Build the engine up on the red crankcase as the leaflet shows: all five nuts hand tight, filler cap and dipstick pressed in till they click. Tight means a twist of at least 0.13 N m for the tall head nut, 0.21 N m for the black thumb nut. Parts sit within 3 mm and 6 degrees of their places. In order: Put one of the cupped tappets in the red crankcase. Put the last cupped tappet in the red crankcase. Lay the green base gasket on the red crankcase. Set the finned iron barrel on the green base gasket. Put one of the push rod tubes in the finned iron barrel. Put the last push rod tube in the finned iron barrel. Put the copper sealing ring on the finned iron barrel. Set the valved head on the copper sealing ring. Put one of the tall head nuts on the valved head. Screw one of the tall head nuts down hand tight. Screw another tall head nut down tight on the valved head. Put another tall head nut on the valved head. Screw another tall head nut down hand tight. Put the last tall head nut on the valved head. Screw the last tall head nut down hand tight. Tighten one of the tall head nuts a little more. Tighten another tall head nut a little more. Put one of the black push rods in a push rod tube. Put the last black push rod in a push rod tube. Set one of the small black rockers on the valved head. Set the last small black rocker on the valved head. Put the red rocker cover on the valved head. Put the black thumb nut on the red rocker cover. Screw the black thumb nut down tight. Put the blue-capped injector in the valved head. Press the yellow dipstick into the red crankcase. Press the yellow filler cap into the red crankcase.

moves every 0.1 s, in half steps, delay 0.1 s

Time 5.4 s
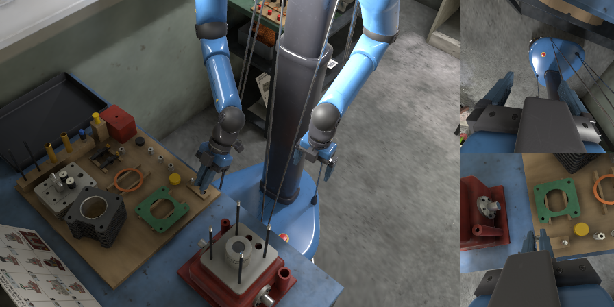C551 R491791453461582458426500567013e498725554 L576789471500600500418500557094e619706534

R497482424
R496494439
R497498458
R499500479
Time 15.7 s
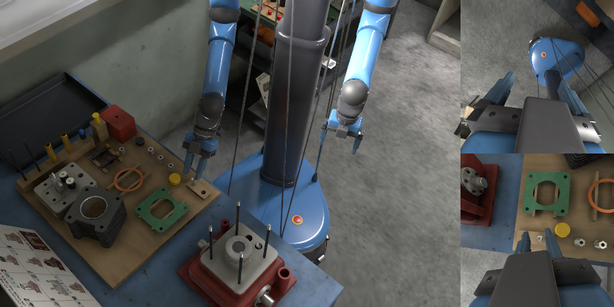C551 R484800471474582449411500545032e507722575 L599789495500600500406500535094e624706568

hold
hold
hold
R498516499
R498530499
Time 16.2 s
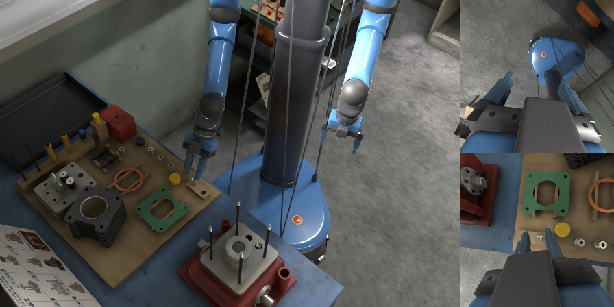C551 R484801471474582449411500545032e507722574 L599789496500600500406500535094e624706568

R500534500
R500528500500502500500
R500516500
hold
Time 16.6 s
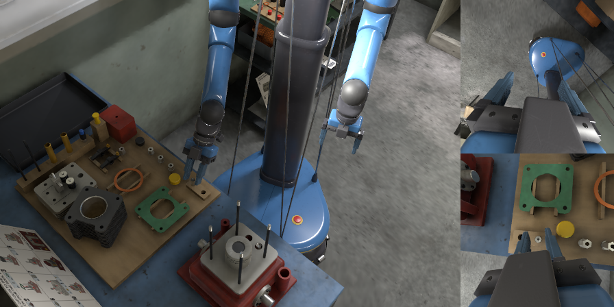C551 R483807471474582449411500546032e507723572 L599789495500600500406500535094e624706568

hold
R502498501500500500468
hold
hold
hold
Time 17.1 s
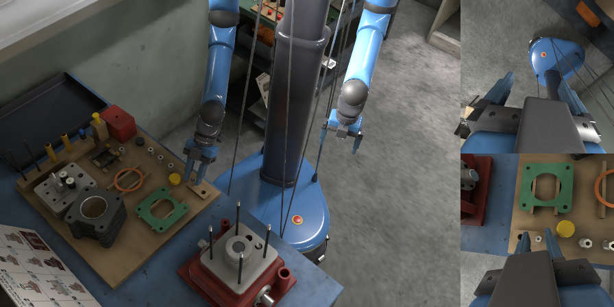C551 R484807471474582449411500546032e507723572 L599789496500600500406500535094e624706568

hold
hold
hold
hold
R500476500
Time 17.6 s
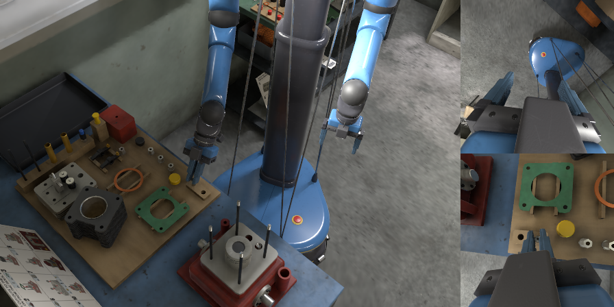C551 R484807471474582449411500546013e507723572 L599789496500600500406500535094e624706568

R505452496
R524446476
R544448455
R555446441
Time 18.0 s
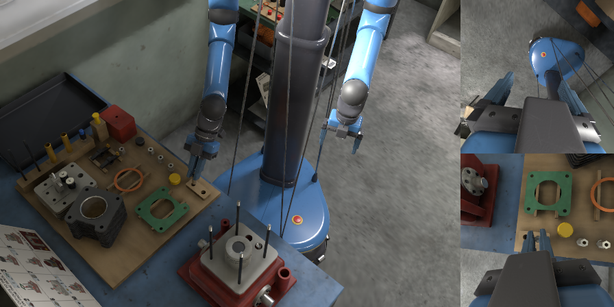C551 R486799469474582449411500546013e506722573 L599789496500600500406500535094e624706568

R562446437
R563446436
R562444437
R564444438
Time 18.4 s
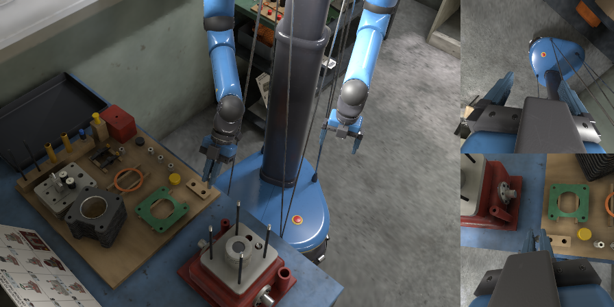C551 R501785454473582449411500546013e503724560 L599789495500600500406500535094e624706568

R563446436
R562448433
R560448432
R559452429500500500500
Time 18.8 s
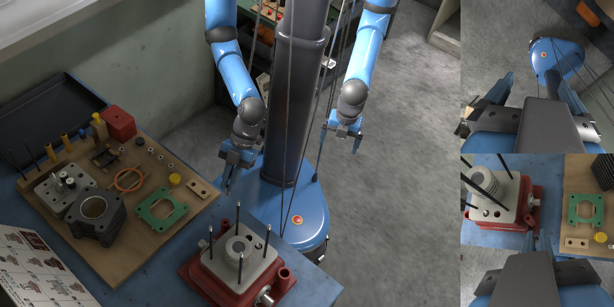C551 R515774440473582449411500546013e507725544 L599789496500600500406500535094e624706568

R555458425
R546472416
R533492411
R511520418
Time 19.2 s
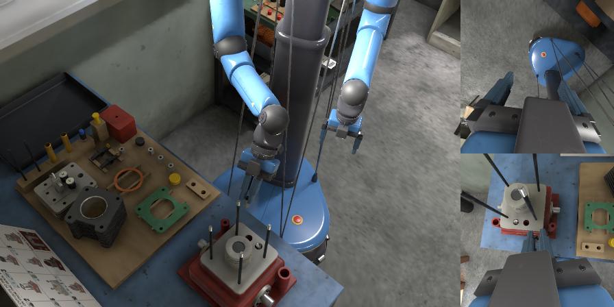C551 R526766423473582449412500547013e515720525 L599789496500600500406500535094e624706568

R492542433
R486548461
R492544485
R496532498
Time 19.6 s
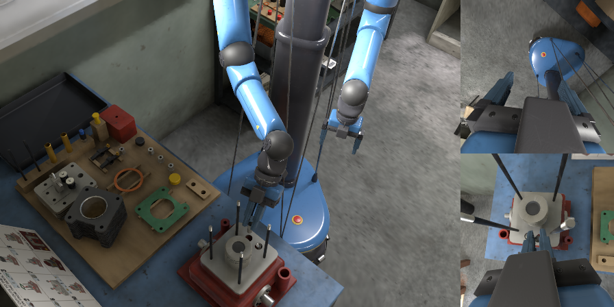C551 R526775411473582450412500547013e517717515 L599789495500600500406500535094e624706568

R499516502
R501508503
R499506502
hold
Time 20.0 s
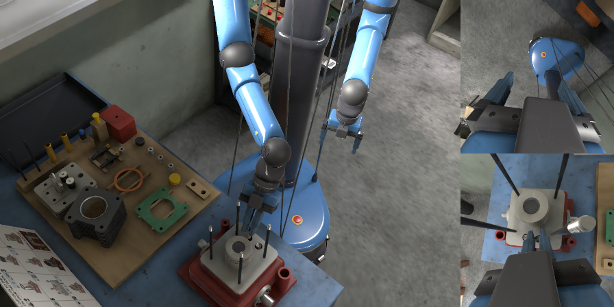C551 R526778411473582449411500546013e517716515 L599789496500600500406500535094e624706568

R500502500
hold
hold
R500498500
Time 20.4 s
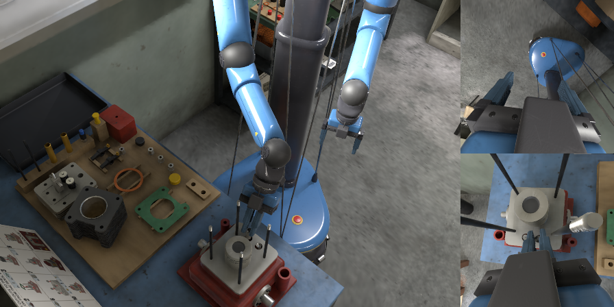C551 R526779411473582449411500546013e517716515 L599789495500600500406500535094e624706568

hold
hold
R500504500
R500508500501500498500
R500512500
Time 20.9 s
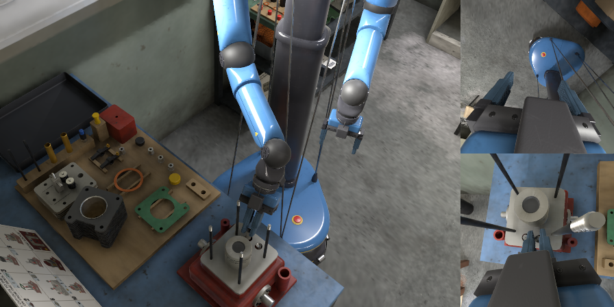C551 R526780410473582449411500546013e517716515 L599789495500600500406500535094e624706568

R499514502
R499516502
R500512500
R499508502
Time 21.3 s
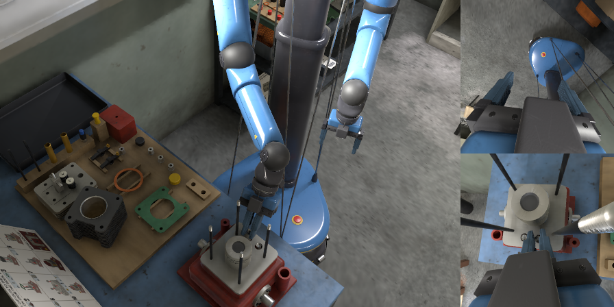C551 R526783410474582450411500546013e517716514 L599789496500600500406500535094e624706568

hold
hold
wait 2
R500508500
R500516500
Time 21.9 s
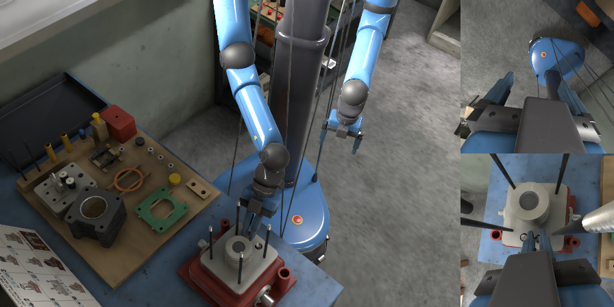C551 R526783411474582449411501546013e517716514 L599789495500600500406500535094e624706568

R499516502
R499514502
hold
hold
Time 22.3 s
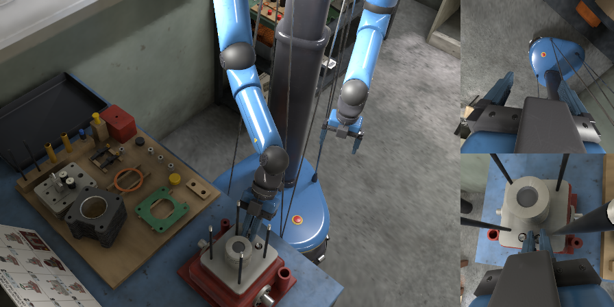C551 R526787411474582449411501546013e517715513 L599789495500600500406500535094e624706568

hold
R500500500500502500511
hold
hold
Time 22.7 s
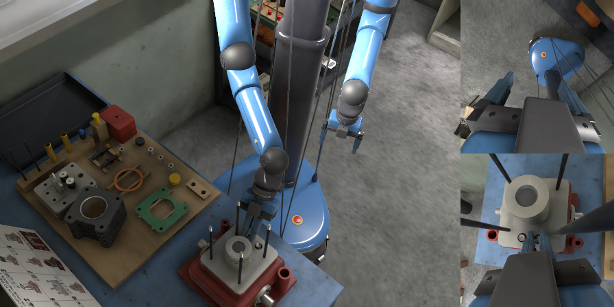C551 R526788411474582449412501547015e518715513 L599789495500600500406500535094e624706568

hold
hold
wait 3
R505472507
R509450518
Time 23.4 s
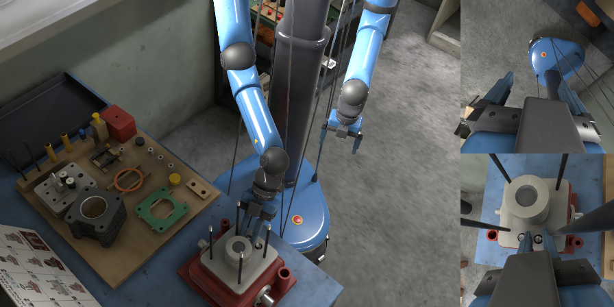C551 R526787411474582450412501547024e518715513 L599789495500600500406500535094e624706568

R510462550506502497500
R508484581511504492500
R496502599514506491500
R478514603514506489540
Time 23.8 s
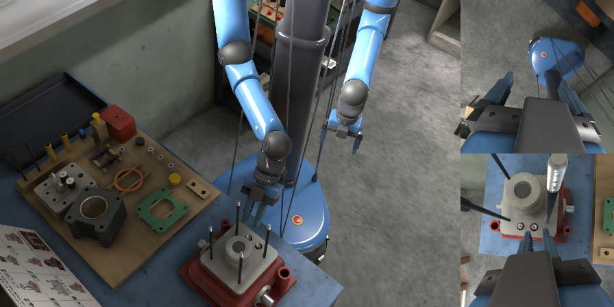C551 R528780423476586454413502549024e514721527 L599789495500600500406500535094e624706568

R450522591514508489540
R424526573517508489540
R409526554520510488540
R401526543521510486540
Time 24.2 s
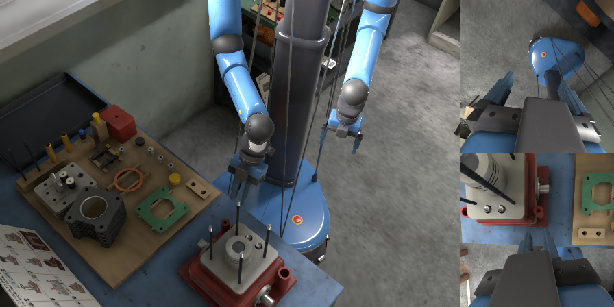C551 R515784441481592466416502554032e507724539 L599789496500600500406500535094e624706568

R399524533518510487531
R398524531517508489500
R397522525516508490500
R395522524516508490500
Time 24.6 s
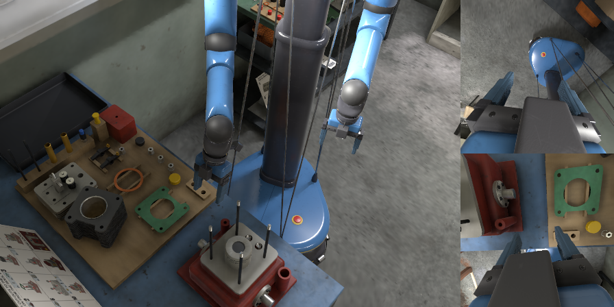C551 R492790448489598481420503560070e503724538 L599789495500600500406500535094e624706568

R396520523516508490500
R397520521516508490500
R397522521515506492500
R404524520514506491500
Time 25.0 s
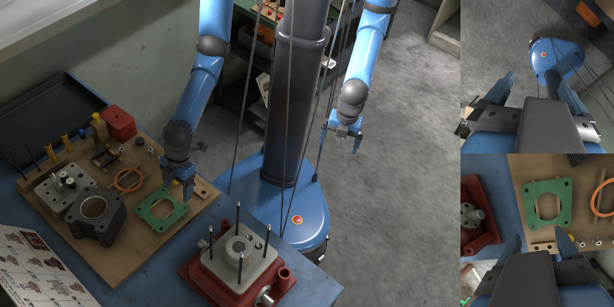C551 R472794452495600492423502564070e499723532 L599789496500600500406500535094e624706568

R429530515510506494500
R459536510506504497500
R484530505
R496518500
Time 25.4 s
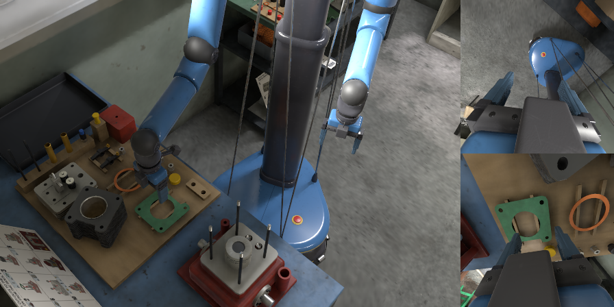C551 R455802455501600500426501567070e490719523 L599789495500600500406500535094e624706568

R500512500
hold
R500502500
hold
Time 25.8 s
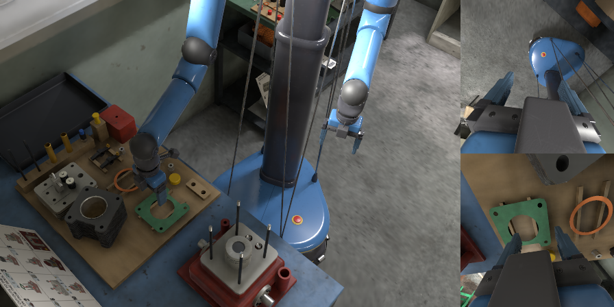C551 R455804455500600500426500567070e490719522 L599789496500600500406500535094e624706568

hold
hold
hold
R503522499
R501542498
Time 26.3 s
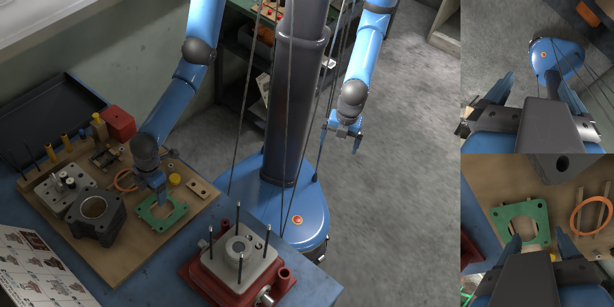C551 R455804455500600500426500567070e490719522 L599789495500600500406500535094e624706568

R500546500
R500538500
R500522500
hold
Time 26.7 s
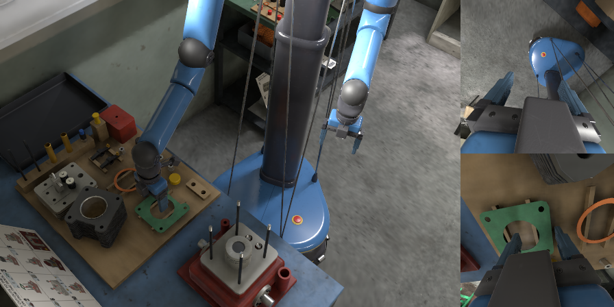C551 R456814455500600500426500567070e487717518 L599789495500600500406500535094e624706568

hold
R502500501500500500460
R500500500500500500460
R500500500500500500460
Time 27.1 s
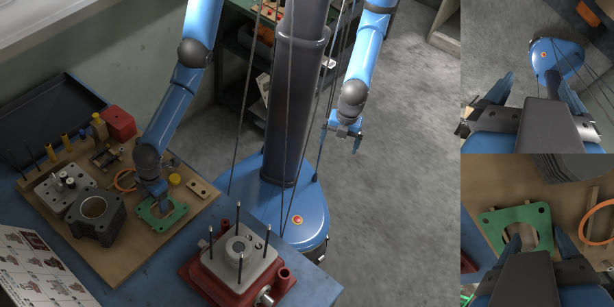C551 R456814455500600500426500567070e487716517 L599789496500600500406500535094e624706568

R500500500500500500460
R500500500500500500460
R500498500500500500464
hold
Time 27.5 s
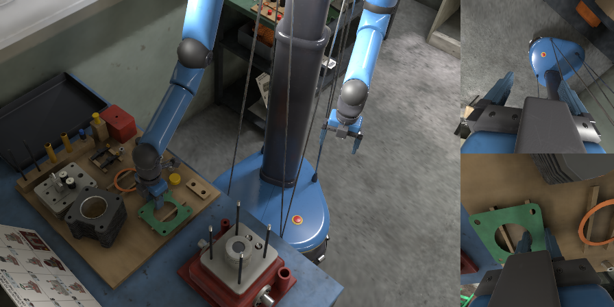C551 R456814455500600500426500567028e487716517 L599789495500600500406500535094e624706568

hold
R500500500
hold
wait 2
R501474498
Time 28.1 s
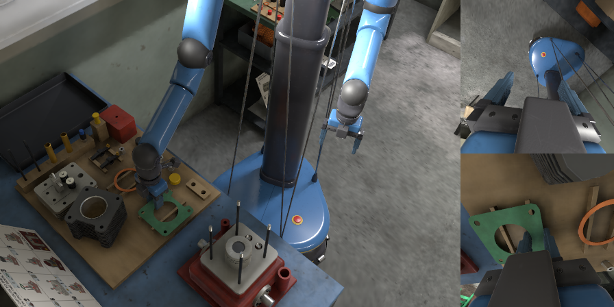C551 R456814455500600500426500567027e487716517 L599789495500600500406500535094e624706568

R505448496
R513430489
R524420481
R533410472
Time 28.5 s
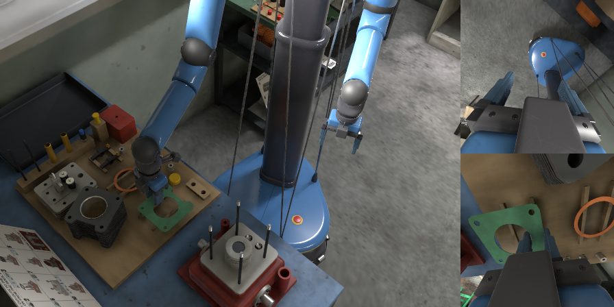C551 R457805454500600500426500567027e490719521 L599789495500600500406500535094e624706568

R535406467
R536406465
R539404464
R539402464
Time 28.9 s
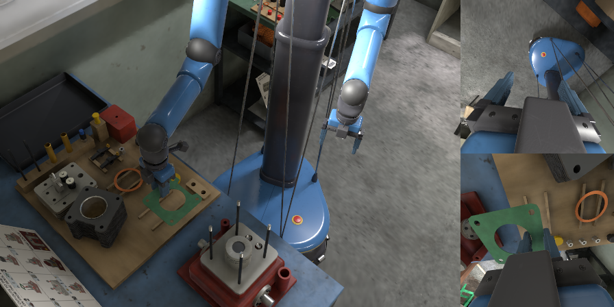C551 R465782446500600500426500567027e494719521 L599789495500600500406500535094e624706568

R539404464
R540406462
R544408460
R546412454497500501500
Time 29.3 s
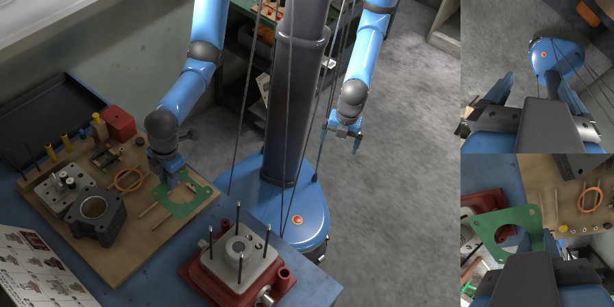C551 R473764440500600500426500567027e495717516 L599789496500600500406500535094e624706568

R551416450496500500500
R558426445493500501500
R564438438490500502500
R571460433498500499500
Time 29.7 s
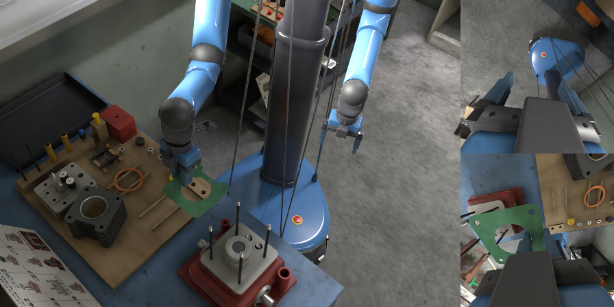C551 R486744427499600496426502567027e499711503 L599789495500600500406500535094e624706568

R576482431505500498500
R577500430508500497500
R573512432507500499500
R557518446503500499500
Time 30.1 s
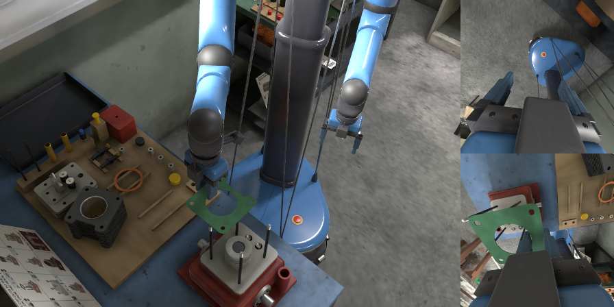C551 R503741413499600500426500567027e505700489 L599789495500600500406500535094e624706568

R538520466
R519520485
R505516496
R500510500
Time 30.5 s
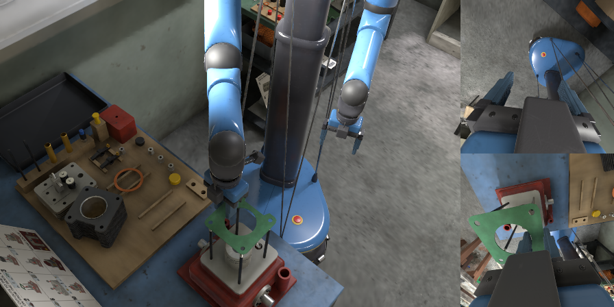C551 R511745406500600500426499567027e508696485 L599789495500600500406500535094e624706568

R500506500
hold
hold
R500500500
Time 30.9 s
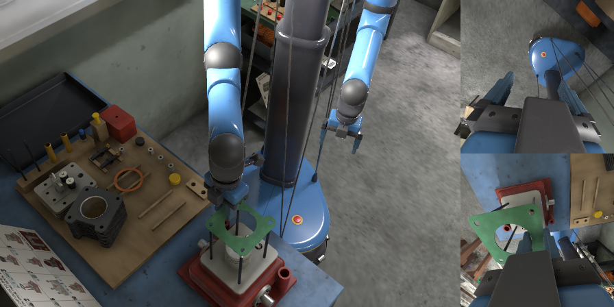C551 R511747406500600500426500567027e508696485 L599789496500600500406500535094e624706568

hold
hold
hold
R493504505500502500500
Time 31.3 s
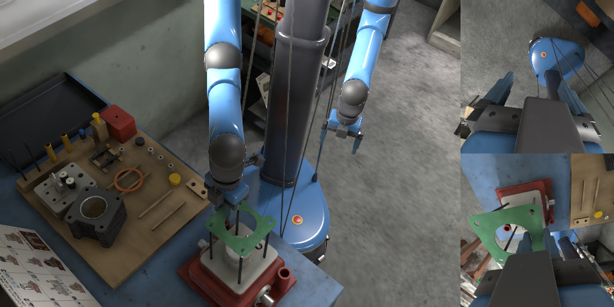C551 R511747406500600500426500567027e508696485 L599789496500600500406500535094e624706568

R486508511498504499500
R488510510
R495508504500500500515
R500504500
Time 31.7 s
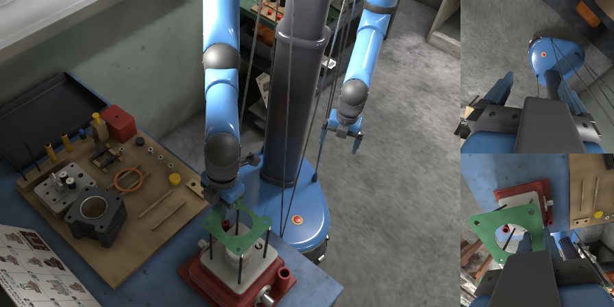C551 R508748408500600499427501568027e506698487 L599789495500600500406500535094e624706568

hold
hold
hold
hold
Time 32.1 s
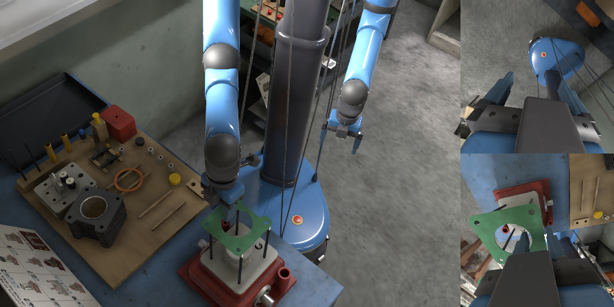C551 R509749407500600500427500568042e506698487 L599789495500600500406500535094e624706568

hold
hold
R500500500493500492500
R502502501486500484500
R500502500480500478500
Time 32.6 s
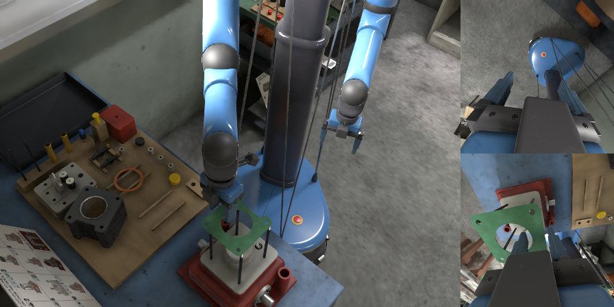C551 R509749407504600496427506568042e506699488 L599789495500600500406500535094e624706568

R500500500476500476500
R500498500475500474500
R500498500474500473500
R501498498474498473500
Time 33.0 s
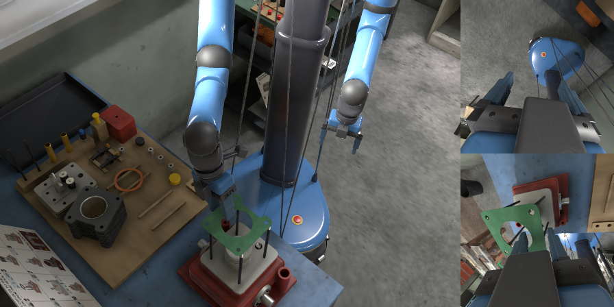C551 R509749407525594477431534564042e500708499 L599789496500600500406500535094e624706568

R501500498474498473500
R501500498474500473500
R502500501475500474500
R500498500475500474500
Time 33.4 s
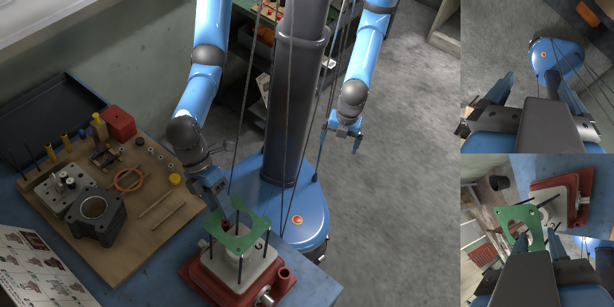C551 R509749407544581460441559554042e497714508 L599789495500600500406500535094e624706568

R501500498474500473500
R501498498474500473500
R500498500474500473500
R500498500474500473500
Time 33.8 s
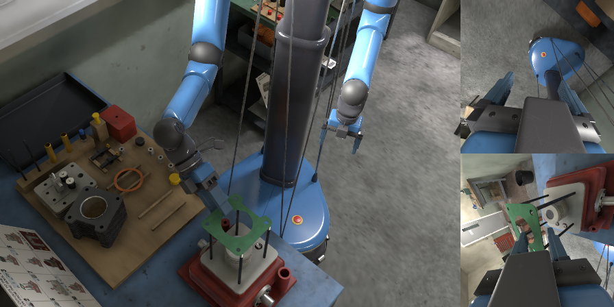C551 R509748407559561446455580541042e495717515 L599789496500600500406500535094e624706568

R500498500475500474500
R502500501475500474500
R503498499474502473500
R500498500474500473500
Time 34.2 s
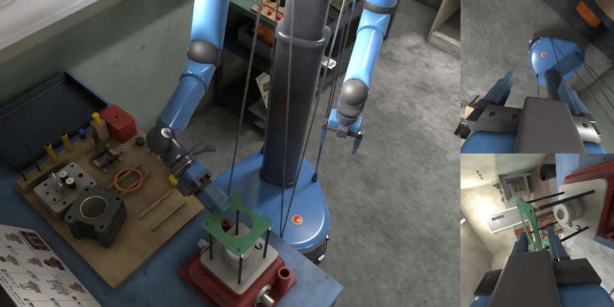C551 R510748407568539438471592527042e494718518 L599789496500600500406500535094e624706568

R500500500475500474500
R500498500475500474500
R500498500475500474500
R500498500480500478500
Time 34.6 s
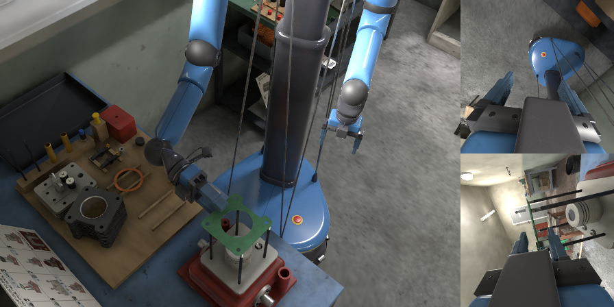C551 R509748407574509433493600506042e492717517 L599789496500600500406500535094e624706568

R500498500487500486500
R499498502494500495500
hold
hold
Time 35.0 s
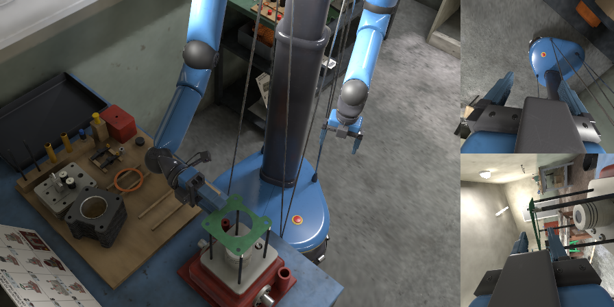C551 R509748407574500433500600500042e491716516 L599789495500600500406500535094e624706568

R502500501500500500460
R501500498500500500460
R501500498500500500460
R500498500
R499500502500500500465
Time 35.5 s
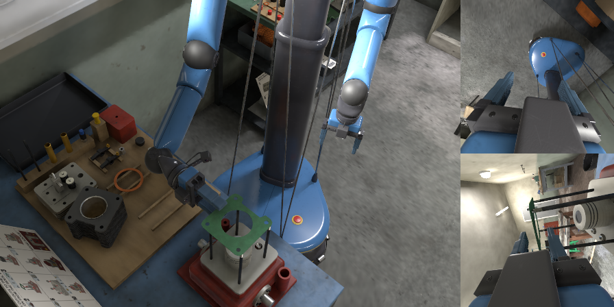C551 R509748407574500433500600500028e491716515 L599789495500600500406500535094e624706568

R500500500
hold
hold
hold
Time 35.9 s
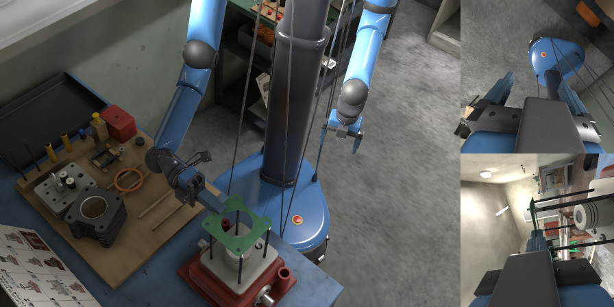C551 R509747407574500432500600500000e491716515 L599789496500600500406500535094e624706568

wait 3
R500498500
R503494499
R507494495
R514500491
R510502494
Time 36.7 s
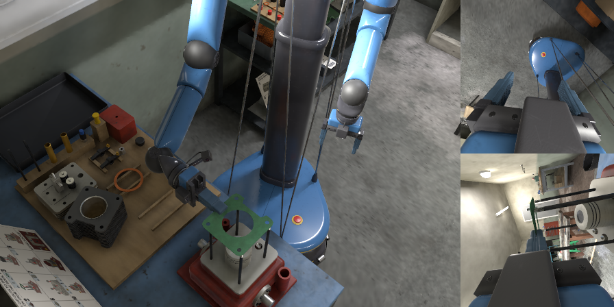C551 R510747406574500432500600500000e492716515 L599789495500600500406500535094e624706568

R503504499
R498506499
R498508499
R500510500
